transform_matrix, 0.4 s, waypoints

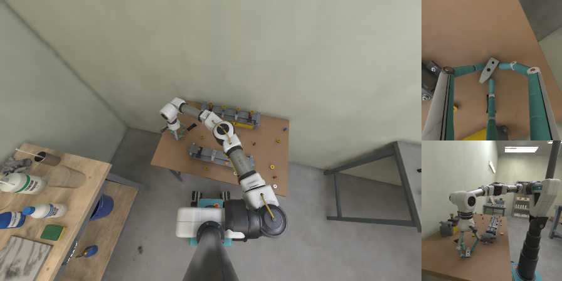R 557 246 12, 0 0 -100, 98 19 0, 40, tips 0 -26 200, 23 13 199, -23 13 199. Base. Camera 59 0 1027, 41 1 -91, 2 -100 0
matrix: -0.186 0.983 -0.001 0.557 0.983 0.186 0.001 0.246 0.001 0.000 -1.000 0.012; gripper: 0.040; thumb: 0.000 -0.026 0.200; index: 0.023 0.013 0.199; middle: -0.023 0.013 0.199
base: 0.000 0.000 0.000

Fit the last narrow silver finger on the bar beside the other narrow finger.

matrix: -0.185 0.983 0.001 0.557 0.983 0.185 0.001 0.246 0.001 0.002 -1.000 0.011; gripper: 0.030; thumb: 0.000 -0.025 0.199; index: 0.017 0.010 0.199; middle: -0.016 0.010 0.199
